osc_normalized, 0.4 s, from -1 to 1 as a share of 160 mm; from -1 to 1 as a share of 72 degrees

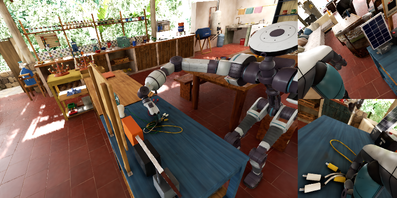R 748 -355 1, -15 14 -98, 22 97 11, 0, tips 24 44 131, 28 68 134, 9 54 90. L 657 356 381, 0 0 -100, -100 0 0, 119, tips 21 14 152, 30 -130 154, 6 -130 154. Base. Camera 1157 395 676, -37 -79 -48, -87 48 -11

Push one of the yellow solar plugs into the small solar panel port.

[0.000, 0.000, 0.000, 0.000, 0.000, 0.000, 1.00, 0.003, 0.019, -0.005, 0.005, -0.015, -0.006, 0.000, 0.001, -0.031, 0.000, 0.000, 0.000, 0.000, 0.000, 0.000, -1.00, 0.000, 0.000, 0.000, 0.000, 0.000, 0.000, 0.000, 0.000, 0.000, 0.000, 0.000, 0.000]
